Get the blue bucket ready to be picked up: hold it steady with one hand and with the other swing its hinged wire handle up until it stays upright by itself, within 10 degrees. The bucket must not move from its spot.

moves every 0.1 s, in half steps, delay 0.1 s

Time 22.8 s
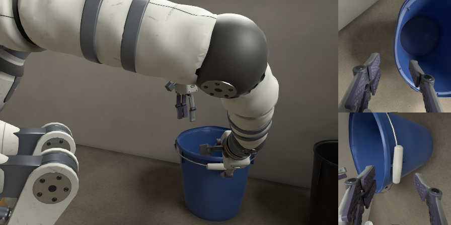C517 R541589418499562579502579438065e518509326 L521579490507600501557497418050e477481451

R504508512522510500500 L507514505502492494500
R502508508516508501500 L503510502
L503506499499498497500
hold
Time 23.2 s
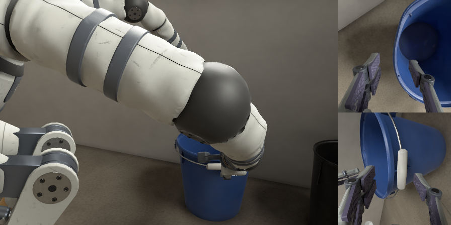C517 R542591420503551586498586449065e514521322 L522581491511599502560495420050e477484452

R502500501503502499500
hold
R500500500
hold
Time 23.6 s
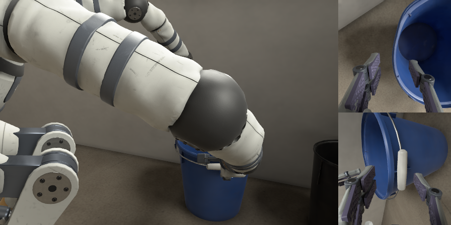C517 R542591420504550587497587450065e513523322 L522581491512599502561494421050e477484453

hold
R501504513 L500518500502500501493
R502510526 L502536501502498501490
R501516534 L504552501
R502518533 L506552502
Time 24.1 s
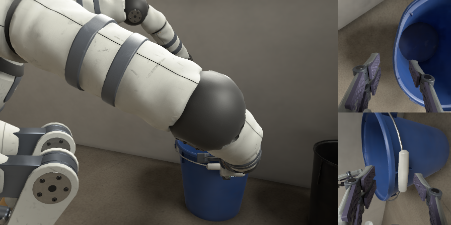C517 R542591422504550587497587450065e513524324 L522585491511599502561495421050e477487453

R500516529 L504546501499500497477
R500512522 L504534501
R502504511498500499500 L503518499
R502502504
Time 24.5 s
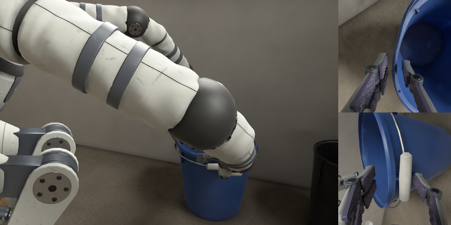C517 R542595428504550587497587451065e512527330 L524594491511599502561495421025e477495455

hold
L500500500500500500482
hold
hold
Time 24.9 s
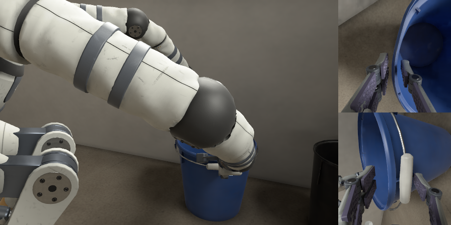C517 R542595429504550586498587450065e512527331 L524595491512599502561495421014e477496456

hold
R500498500
R500486500497500501500
R499474502493500500500
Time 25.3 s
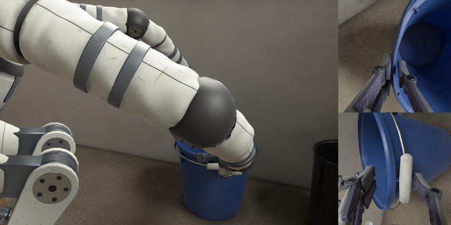C517 R542595429504550586498586450065e512527331 L524595491512599502561494421009e477496456

R501460503487500501500
R501454506484498501500
R502448508484498501500
R501446513484500501460
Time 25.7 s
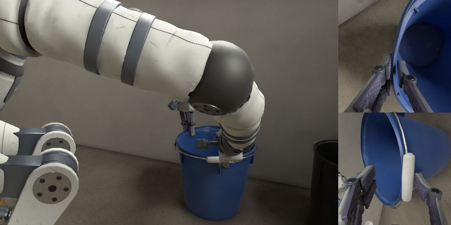C517 R542587429503557582497582443066e517516332 L524595491512599502561494421009e477496456

R500444517486500500460 L500500500
R500444522487500501460
R501450527489498502500
R502456536490498500500
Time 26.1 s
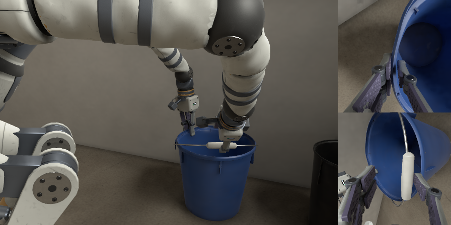C517 R543576432504565576497576435058e521499338 L524595491512599502561494421009e477496456

R503458548493500500469 L500500500
R502458557494500501500
R501458569496500499500
R501464576496500499500
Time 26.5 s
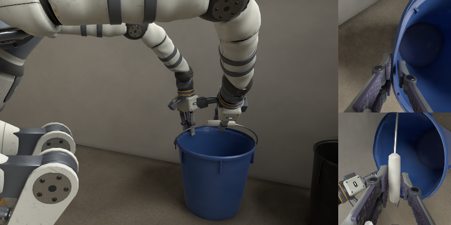C517 R543567442503569573497573431020e519488349 L524595491512599502561494421009e477496456

R503472577
R502480572
R503490560
R502494550
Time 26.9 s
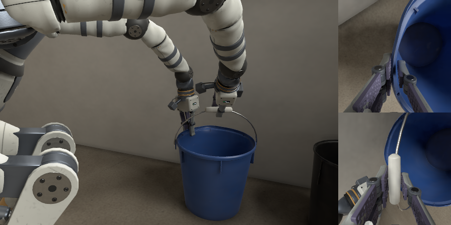C517 R544561456502570571497571430020e515485364 L524595491512599502561494421009e477496456

R501498534
R501500523
R499500512
R499500504500500500500
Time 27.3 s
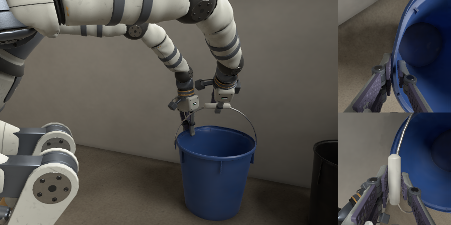C517 R544561463503570571497571430020e512487371 L524595491512599502561494421009e477496456

hold
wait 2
R500500500500500500525 L500500500502500501526
hold
hold
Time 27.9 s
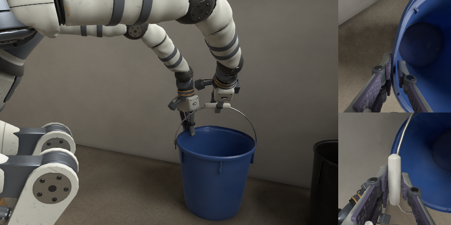C517 R544561463503570571497571430020e511488372 L524595491512599502561494421009e477496456

hold
hold
hold
R500494493500500500506 L497490501500502500506
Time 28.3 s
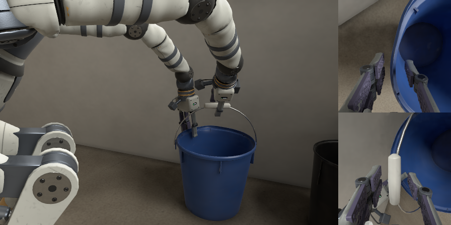C517 R544561463503570571497571430045e511488372 L524595491512599502561495421035e477496455

R501484481 L497474501
R500470464500500500513 L494450498500500500512e504456483
R498460446500500500500 L488430499
R497456430500500500515 L479416503500500500513
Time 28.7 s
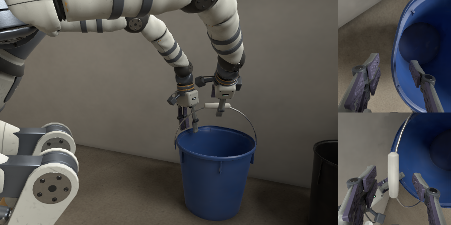C517 R544557458503570571497571430064e513483368 L523588491512599503561495421053e477491454

R496458425 L469414506
R497466420499498502506 L461420507499500502500
R496474417 L453426512
R496484425 L451436515
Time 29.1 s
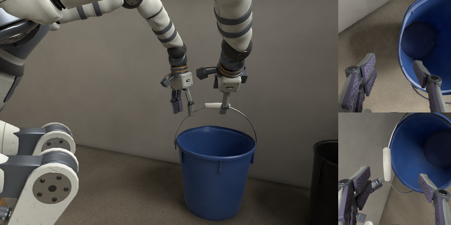C517 R543549443503570571497572430080e516472354 L516571492512599503561495421064e475474451

R497490437 L455450516
R498496457 L469470510e490474500
L484488506e497492493
L494498501e501500496
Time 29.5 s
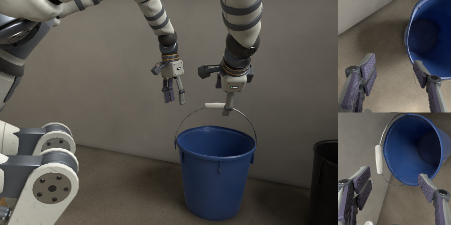C517 R542547432503570571497571430080e516468342 L509562495512599503561495421064e471463451

R500500500500500500500 Le501502498
hold
hold
hold
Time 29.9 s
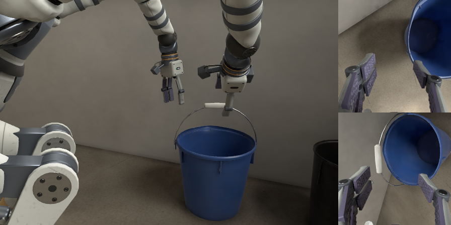C517 R542547432503570571497571430080e516468341 L508563495512599502561495421064e471463450

hold
hold
hold
hold
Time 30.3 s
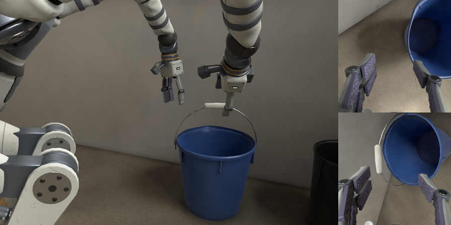C517 R542547432503570571497571430080e516468341 L508563495512599502561495421064e471463450

hold
hold
hold
hold
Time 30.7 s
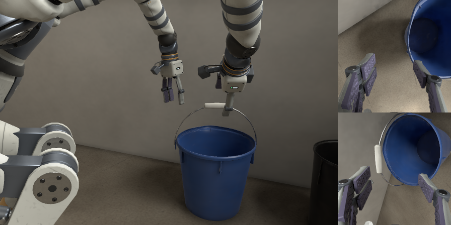C517 R542547432503570571497571430080e516468341 L508563495512599502561495421064e471463450

done
